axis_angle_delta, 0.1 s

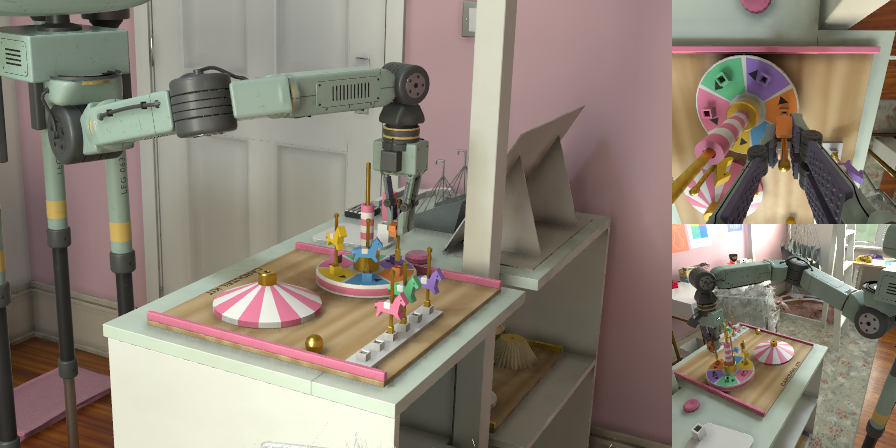R 686 333 893, 1 0 -100, 97 22 1, 13. Base. Camera 1714 -915 1364, -66 70 -28, 72 69 1

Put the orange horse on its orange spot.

position: 0.1 0.1 -0.4; gripper: 0.0
base: 0.0 0.0 0.0
